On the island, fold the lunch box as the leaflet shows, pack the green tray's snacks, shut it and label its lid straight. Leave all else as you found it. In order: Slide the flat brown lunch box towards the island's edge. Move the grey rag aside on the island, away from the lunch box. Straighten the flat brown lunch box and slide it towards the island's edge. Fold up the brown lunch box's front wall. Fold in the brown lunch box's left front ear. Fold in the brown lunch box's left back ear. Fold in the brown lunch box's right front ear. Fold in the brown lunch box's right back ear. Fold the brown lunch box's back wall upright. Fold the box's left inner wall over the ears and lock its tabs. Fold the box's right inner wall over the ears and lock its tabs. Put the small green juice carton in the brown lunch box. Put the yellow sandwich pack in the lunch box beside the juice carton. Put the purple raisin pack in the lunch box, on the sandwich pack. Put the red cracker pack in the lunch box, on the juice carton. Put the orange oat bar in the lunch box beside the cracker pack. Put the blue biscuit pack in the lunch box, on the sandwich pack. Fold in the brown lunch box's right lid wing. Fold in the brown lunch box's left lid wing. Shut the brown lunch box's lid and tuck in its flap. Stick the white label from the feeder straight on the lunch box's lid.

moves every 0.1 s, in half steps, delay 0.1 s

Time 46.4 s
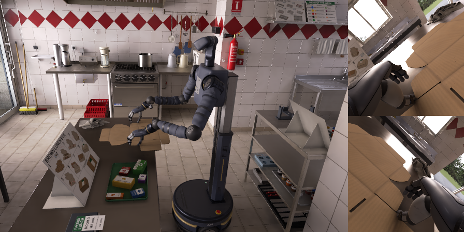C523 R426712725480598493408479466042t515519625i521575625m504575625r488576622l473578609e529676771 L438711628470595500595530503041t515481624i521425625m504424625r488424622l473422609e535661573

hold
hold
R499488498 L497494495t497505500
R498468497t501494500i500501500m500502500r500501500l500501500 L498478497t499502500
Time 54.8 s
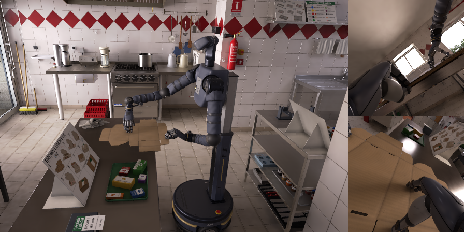C523 R424713692514599498494499400096t515488623i521606624m504609625r487607622l472604602e486654745 L493714663411544490544590504000t515459623i517446624m504445624r488447621l473447609e570683598

Rm497494502 L486436498502500486500
L479430498504500485500e498492477
Rm497493502 L472430498502498486500e490494482
L466432497502498486500
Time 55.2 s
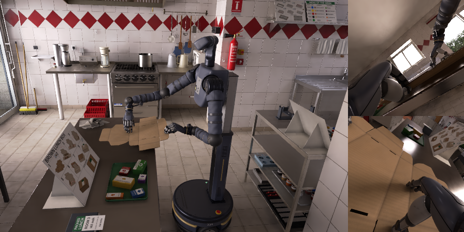C523 R424713692514599498494499400096t515488623i521606624m503609625r487607622l472604602e486654745 L491701662416553490553585506000t515459623i517447624m504446624r488447621l473447609e570681593

Rm498493502 L461434496502500486500
Rm499492501 L456436497502500486500
L451440496502500486500
L444444497502500486500
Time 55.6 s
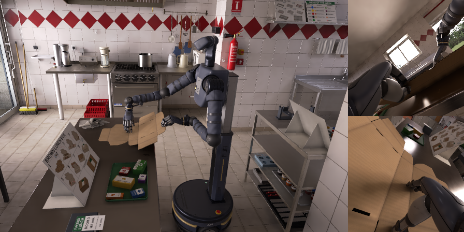C523 R424712692514599499494500400096t514487623i521606624m502608625r487607622l472604602e486654744 L485686661422562491561579507000t514459623i517447624m504446624r488446621l473446609e567681592

Rt502501501m501492502 L441448495501500484500e452504514
L436452496501498484500t503475488i503516493l500502499e444502517
Rt503502501 L432458494502498486500e442502521
Rm502492503 L429462493502498486500e440500522
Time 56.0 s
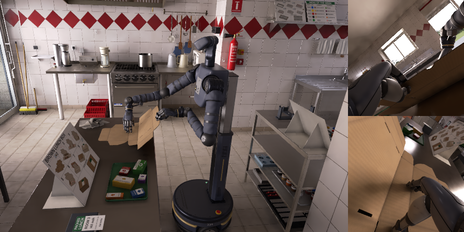C523 R423712692514599499494500400096t515487623i521606624m501607625r487607622l472604602e486654745 L474675660429570492570571508000t514459623i520447624m504446624r488446622l472445609e556681595

Rt500501500m503492503 L427468493502498486500i499513494e436496523
Rt499499500 L425472494502498486500e434490521
Rm503491502 L429478493501498487500
Rt499499500m503491502 L453488496
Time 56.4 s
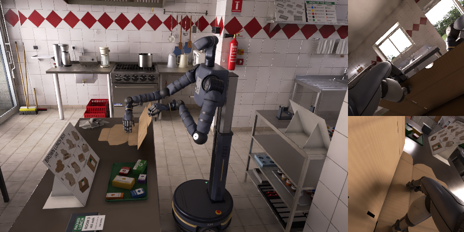C523 R423712692514599498493499400096t516488623i521606624m503608625r487607622l472604602e486654745 L460667659437577493577563508000t515459623i521447624m505446624r488446622l472443610e543679599

L487502499
Rm502491502 L527520503500496507500t503476489l501506498
L556532507500496514500
Rm502490502 L569540508500498517500e569512481
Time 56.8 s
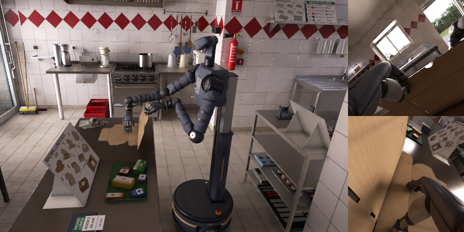C523 R423713692514599498493499400096t515488623i521606624m504607625r487607622l472604602e486654745 L461668659436577493576564508000t515458623i520447625m505446624r488446622l472443610e548681598

L566544507499498516500e567506477
L562550508499498516500e566504483
L559556508499498516500e561500486
L556560507500498517500e554498487
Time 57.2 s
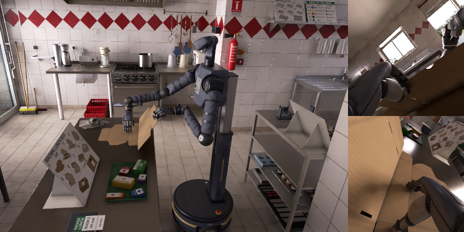C523 R423713692514599498493499400096t515488623i521606624m504607625r487607622l472604602e486654745 L475677660428569492568573508000t515459623i520447624m505446624r488446622l473446609e562681594

L552562508500498517500e545498491
L549566507499498516500l500501500e535498495
R506514505 L542566507498500514500
R506498505 L529560504499500513500
